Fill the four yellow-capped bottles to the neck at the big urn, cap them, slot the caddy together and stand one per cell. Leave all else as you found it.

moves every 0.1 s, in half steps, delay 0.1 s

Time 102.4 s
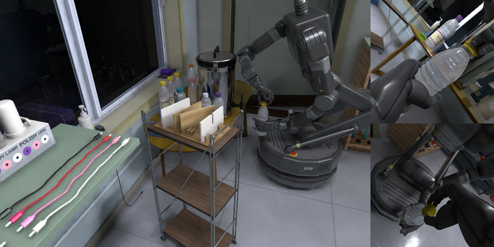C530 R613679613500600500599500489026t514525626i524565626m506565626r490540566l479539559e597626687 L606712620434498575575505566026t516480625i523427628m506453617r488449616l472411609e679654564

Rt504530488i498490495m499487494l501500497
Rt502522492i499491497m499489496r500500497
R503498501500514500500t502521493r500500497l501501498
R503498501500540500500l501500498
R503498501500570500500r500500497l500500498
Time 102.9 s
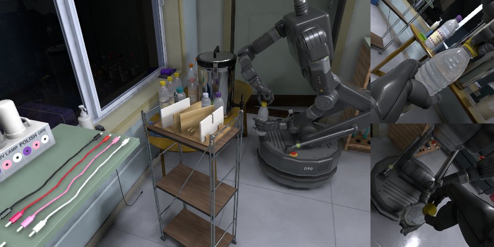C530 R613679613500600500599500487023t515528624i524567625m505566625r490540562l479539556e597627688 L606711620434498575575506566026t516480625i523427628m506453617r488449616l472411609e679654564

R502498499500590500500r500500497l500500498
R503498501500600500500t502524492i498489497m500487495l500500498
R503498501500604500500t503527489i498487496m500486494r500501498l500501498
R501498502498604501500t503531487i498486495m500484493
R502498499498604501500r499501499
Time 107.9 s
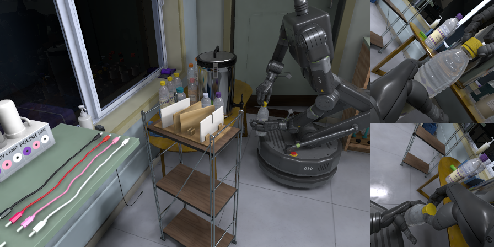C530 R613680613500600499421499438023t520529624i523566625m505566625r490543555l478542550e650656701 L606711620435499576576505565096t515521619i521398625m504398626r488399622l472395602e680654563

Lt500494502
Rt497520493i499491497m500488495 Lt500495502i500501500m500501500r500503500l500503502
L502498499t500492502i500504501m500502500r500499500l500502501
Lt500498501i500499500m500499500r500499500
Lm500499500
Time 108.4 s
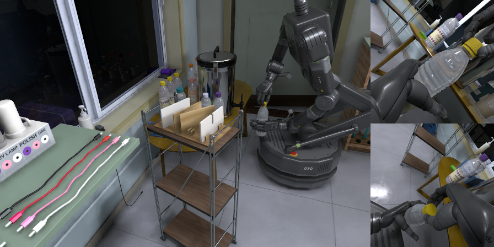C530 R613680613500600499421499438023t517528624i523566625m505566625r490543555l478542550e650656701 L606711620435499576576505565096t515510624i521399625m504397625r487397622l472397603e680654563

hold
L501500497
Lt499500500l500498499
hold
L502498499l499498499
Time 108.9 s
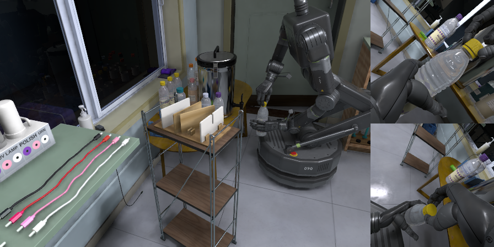C530 R613680613500600499421499438023t516528624i523565624m505566625r490543555l478542550e650656701 L606712619435499576576505565096t515510624i521396625m504396625r487396622l473399604e680654563

L504498498
Rt498521493m501488495 L506498494
L510498488
L518498479
L528500467
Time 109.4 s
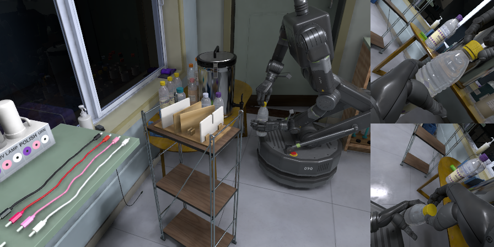C530 R613680613500600499421499438023t514528624i523565624m506567625r490543555l478542550e650656701 L608711618435499576576505565096t515510624i521396625m504396625r487396622l472397603e680654562

Rt502522493m499486494 L538500457
L544498452502498499500
R497492504500496500500t503523493 L548496450503496496500
R495486507500492500500t504524492i498491498m500485494 L548496454504496495500
R491476514500484500500 L542496460503496496500
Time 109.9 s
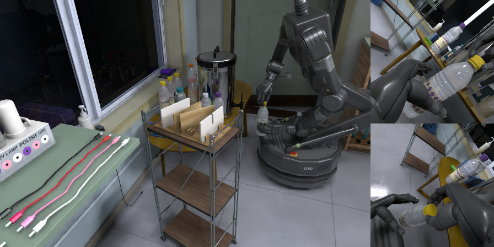C530 R613680613500600499422500438023t513528624i523565624m506567625r490543555l478542550e650656701 L616711608434499575575504566096t515510624i521396625m504396625r487396622l472397603e686650555

R487468518500476500500t503525491i498490497m500484493 L530496471503498496500
R482460525500468500500m500485493 L517498484
R477450530500462500500t503528489i499489496m499483492
R476446531500460500500t504530488i499488496m499482492
R477446533500458500500
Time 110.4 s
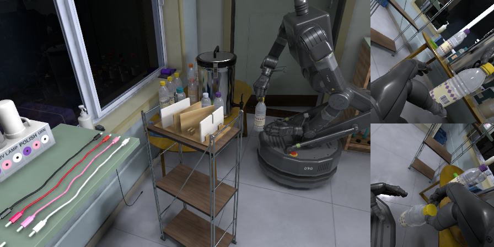C530 R610673618500600500437500423023t514528624i523565625m506567625r490543555l478542550e641651709 L623711601433500574574500567096t515510624i521396625m504396625r487396622l472397603e690647552

R477450533499458498500e438448549
R475450534499458498500e439444548
R477450533500460500500e444444543
R479448534500460500500
R479440538500462500500
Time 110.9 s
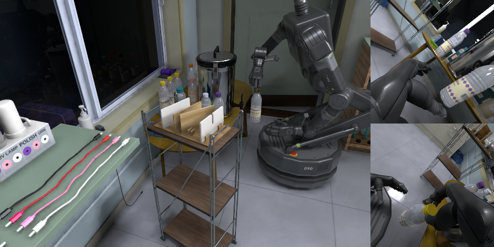C530 R605663625500600499464499407022t515529624i524565625m506567625r490543555l478542550e627639721 L623711602433500574574500567096t515510624i521396625m504396625r487396622l472397603e690647552

R479432545501466497500
R482422552501474497500
R484414560499480498500
R487406566500484500500
R489400569502486499500
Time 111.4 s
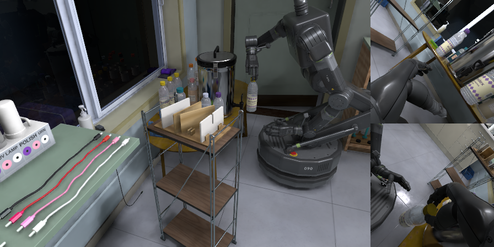C530 R600647636500600499491500400022t515529624i524565625m506567625r490543555l478542550e619625731 L623711602433500574574500567096t515510624i521396625m504396625r487396622l472397603e690647552

R489396569502486499500
R487398570502486499500
R486400571500490500500
R481402571
R475404572501502497500
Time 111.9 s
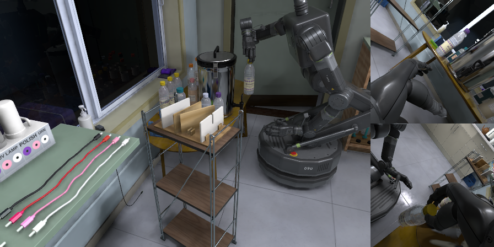C530 R596622654500600500504500400022t515529624i524565625m506567625r490543555l478542550e619610741 L623711602433500574574500567096t515510624i521396625m504396625r487396622l472397603e690647552

R467406570501512497500
R458408570502522499500i497487496
R453410570502530499500
R449414570500532500500
R445420568500534500500
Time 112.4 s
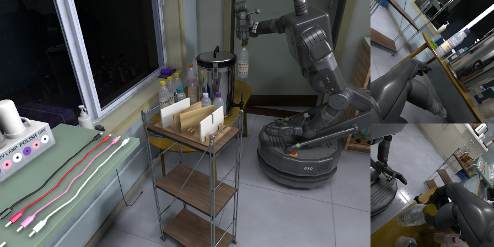C530 R588600672500600500492500400022t515529624i523565625m506567625r490543555l478542550e621597748 L623711602433500574574500567096t515510624i521396625m504396625r487396622l472397603e690647552

R435432561501536502500
R424448554503536501500
R409466546502536499500
R398480538502536499500
R389492534501538502500
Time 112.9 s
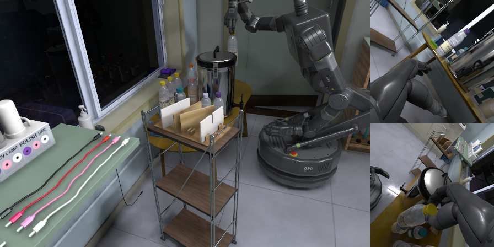C530 R571587687501600500463500407023t515529624i523565625m506567625r490543555l478542550e620589749 L623711602433500574574500567096t515510624i521396625m504396625r487396622l472397603e690647552

R386496533501538502500
R385496534501538502500e465482476
R385498531501536502500e463480472
R390506527502538504500e464484471
R398520518502538504500
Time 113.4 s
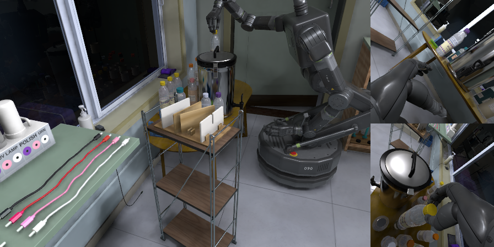C530 R544586697501600499436500423023t515529624i523565625m506567625r490543555l478542550e611585743 L623711602433500574574500567096t515510624i521396625m504396625r487396622l472397603e690647552

R408540510504540503500
R414560500503540501500
R421578492501540502500
R434578487502536504500
R462550488502522504500
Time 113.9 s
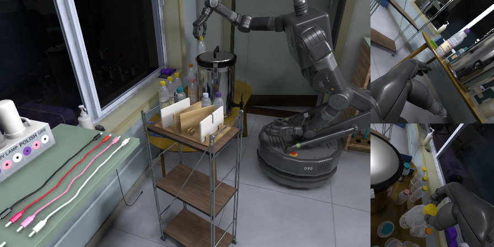C530 R523596700501600499417501445023t515529624i523565625m506567625r490543555l478542550e604587736 L623711602433500574574500567096t515510624i521396625m504396625r487396622l472397603e690647552

hold
hold
hold
hold
hold
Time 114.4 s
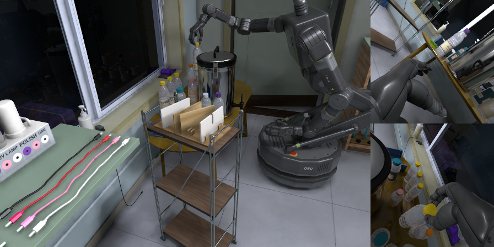C530 R516605699500600500410500456023t515529624i523565625m506567625r490543555l478542550e603590734 L623711602433500574574500567096t515510624i521396625m504396625r487396622l472397603e690647552

hold
R502492495 L501498497
hold
hold
R501492497
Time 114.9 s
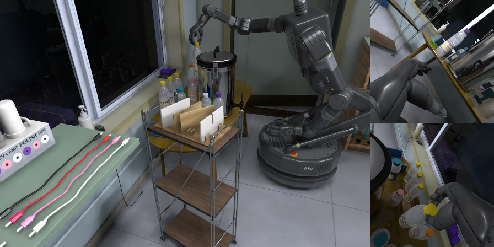C530 R516605699500600500410500456023t515529624i523565625m506567625r490543555l478542550e603590734 L623711602433500574574500567096t515510624i521396625m504396625r487396622l472397603e690647551

hold
hold
R474530493500516500500
R447566490500530500500
R431594485500540500500
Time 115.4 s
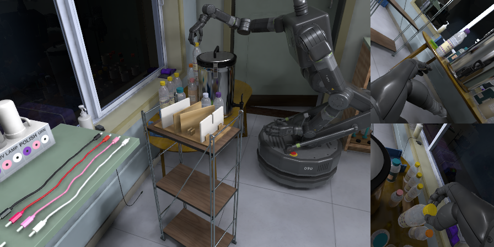C530 R516605698500600500410500457023t515529624i523565625m506567625r490543555l478542550e602591733 L623711602433500574574500567096t515510624i521396625m504396625r487396622l472397603e690647551

R429590486501540502500
R433586485501540502500
R437580488501538502500e469514442
R444568489501534502500e472508443
R455554492501528502500
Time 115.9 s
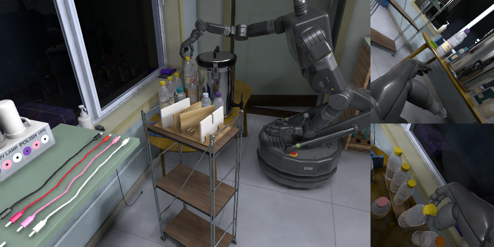C530 R499628696501600500401501487022t515529624i523565625m506567625r490543555l478542550e595598721 L623711602433500574574500567096t515510624i521396625m504396625r487396622l472397603e690647551

R475530495501516502500t502529488
hold
hold
hold
R502494499
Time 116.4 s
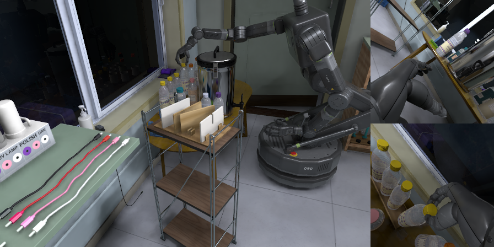C530 R492638695500600500400500503022t514529624i523565625m506567625r490543555l478542550e591598715 L623711601433500574574500567096t515510624i521396625m504396625r487396622l472397603e690647552

hold
hold
R501506493503500501500
R498520488
R497530486503500501500
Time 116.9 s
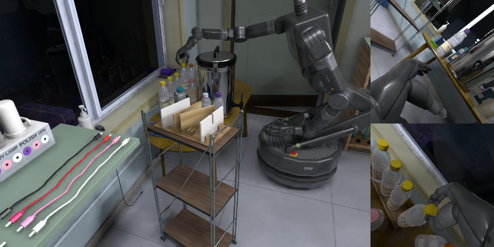C530 R491638695500600500400500503022t514529624i523565625m506567625r490543555l478542550e591599714 L623711601433500574574500567096t515510624i521396625m504396625r487396622l472397603e690647552

R498530488
R500524491
R502518495501500502500
R502510499
R503508501
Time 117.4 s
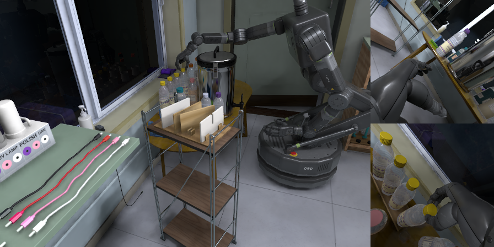C530 R491646692499600502400499503022t514529624i523565625m506567625r490543555l478542550e591602711 L623711601433500574574500567096t515510624i521396625m504396625r487396622l472397603e690647552

hold
hold
hold
R502494499
hold
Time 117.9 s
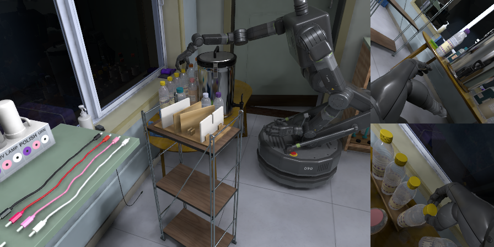C530 R491648692499600502400499503022t514529624i523565625m506567625r490543555l478542550e591603711 L623711601433500574574500567096t515510624i521396625m504396625r487396622l472397603e690647552

hold
hold
R500498500t502525491i498488496m500485493
R500500500t501511498i499495499m500493498
Rt500499500i500501500m500501500
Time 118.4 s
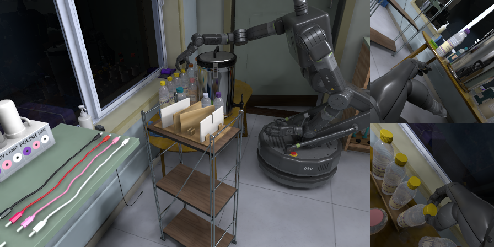C530 R491648692499600502400499503023t514529624i523565625m506567625r490543555l478542550e591603711 L623711601433500574574500567096t515510624i521396625m504396625r487396622l472397603e690647552

R503502501
Rt500499499i500502500m500502500
Rt500499500i500502500m500502500
Rt500496500i500505500m500505500r500500501
Rt500490500i500509500m500508500r500499502l500499501
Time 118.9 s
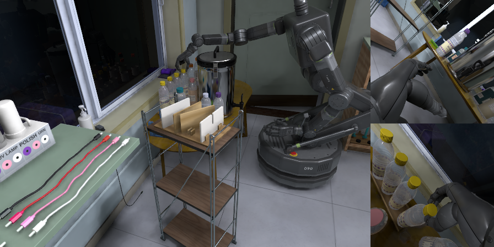C530 R491648692499600502400499503028t514525624i523568625m505569625r490543555l478542550e591603711 L623711601433500574574500567096t515510624i521396625m504396625r487396622l472397603e690647552

Rt500490500i500507500m501505500r500498506l501498505
Rt501495500m501503500r500499504l501497505
Rt501500500i501501500r500499506l501499506
R502492499r500499504l500499504
R502486499r500499504l500500503
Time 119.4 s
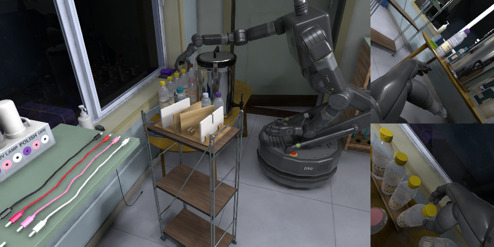C530 R491648692499600502400499503045t515516624i523576625m506576625r490541561l479539556e591603711 L623711601433500574574500567096t515510624i521396625m504396625r487396622l472397603e690647552

R502476499r500500502l500500502
R504468503500498500500r500500502
R511464508500492500500
R518464513499484498500
R528466519497476499500
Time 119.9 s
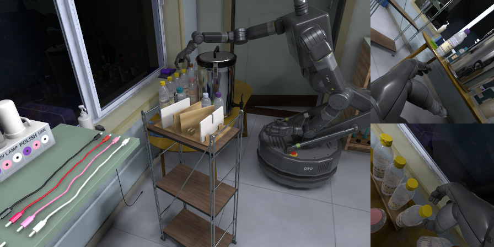C530 R491643693499600502400499501044t515517624i524576625m506576625r490540566l479539560e592601713 L623711601433500574574500567096t515510624i521396625m504396625r487396622l472397603e690647552

R535472527497470499500
R539480531499466498500
R539482531499464498500
R536484526499468498500
R529486521497474499500
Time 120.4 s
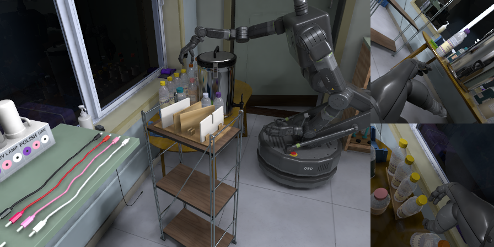C530 R499638699500600501403500476044t515517624i524576625m506576625r490540566l479539560e597601723 L623711601433500574574500567096t515510624i521396625m504396625r487396622l472397603e690647552

R520490512497484499500
hold
hold
hold
hold
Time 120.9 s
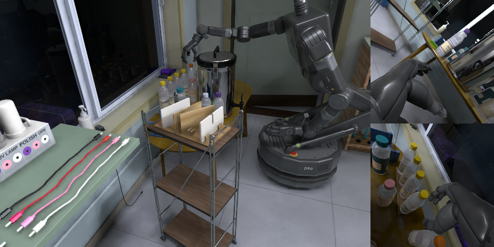C530 R503636702500600499407500464044t515517624i524576625m506576625r490540566l479539560e600602727 L623711601433500574574500567096t515510624i521396625m504396625r487396622l472397603e690647552

hold
hold
R501498502
hold
hold
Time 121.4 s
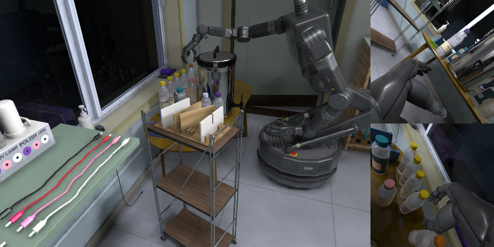C530 R503636702500600499407500464044t515517624i524576625m506576625r490540566l479539560e600601727 L623711601433500574574500567096t515510624i521396625m504396625r487396622l472397603e690647552

hold
R502496499 B502500503
B510501516
B522503533
R495502496502500499500 B530505545
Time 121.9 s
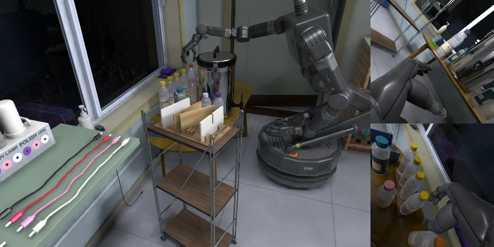C530 R501635700500600499407500463044t515517624i524576625m506576625r490540566l479539560e597601726 L622711601432500573573501568096t515510624i521396625m504396625r487396622l472397603e689647552

B531505545
L499500498 B523503535
B510501516
hold
hold
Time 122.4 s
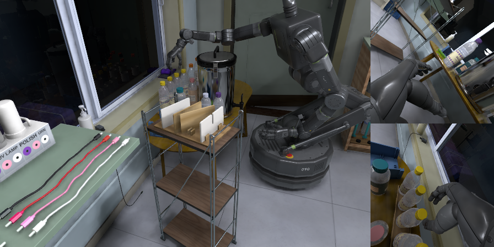C530 R478637674501600500413501451044t515517624i524576625m506576625r490540566l479539560e571601713 L612711592423500564564500577096t515510624i521396625m504396625r487396622l472397603e686647553

hold
hold
hold
hold
hold
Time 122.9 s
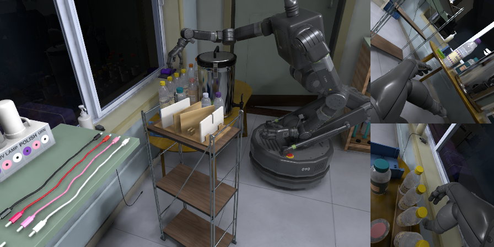C530 R480636675501600500413500451044t515517624i524576625m506576625r490540566l479539560e572601713 L613711592423500564564500577096t515510624i521396625m504396625r487396622l472397603e686647553

hold
hold
R501514497
R501532497
R501544497
